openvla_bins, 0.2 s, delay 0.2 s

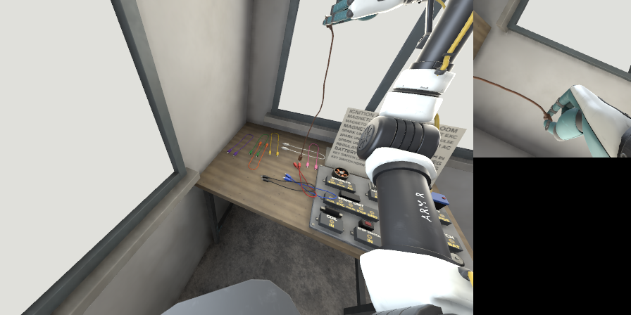R 248 -359 413, -34 -36 87, -93 24 -27, 1, tips 16 36 124, 17 57 127, 7 45 63, -10 43 55, -22 42 51. Base. Camera 592, 1 -74 -67

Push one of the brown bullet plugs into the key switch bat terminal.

128 127 127 128 128 128 0 128 128 128 128 128 128 128 128 128 128 128 128 128 128 128 128 128 128
